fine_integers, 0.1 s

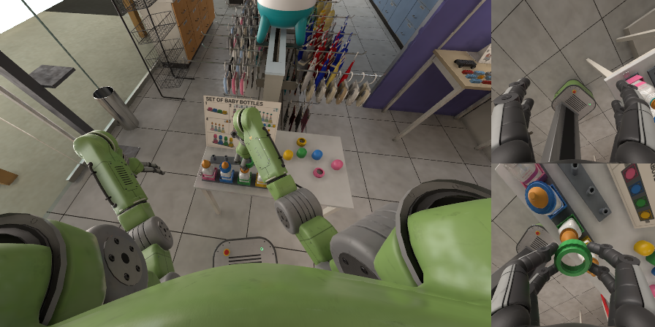R 479 -45 208, -1 -1 -100, 68 -73 0, 42, tips 19 -29 146, 18 29 146, -18 30 146, -18 -30 146. L 410 397 216, 0 0 -100, 67 -75 0, 126, tips 18 74 147, 18 -74 147, -18 -74 147, -18 74 147. Base. Camera 100 -4 849, 50 -4 -87, -8 -100 0
47908,-4511,20794,29167,11451,-171,4151,1864,-2871,14616,1842,2880,14619,-1842,2996,14598,-1842,-2967,14631,41050,39670,21580,-29349,-11191,-56,12610,1842,7400,14657,1842,-7406,14654,-1842,-7406,14654,-1842,7407,14654,0,0,0

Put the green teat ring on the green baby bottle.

48045,-2991,18129,28323,13470,-2,2698,1843,-1982,14377,1842,1620,14294,-1842,1654,14258,-1842,-1672,14339,41036,39667,21585,-29344,-11189,-62,12610,1842,7400,14657,1842,-7407,14654,-1842,-7407,14654,-1842,7407,14654,-6,9,3
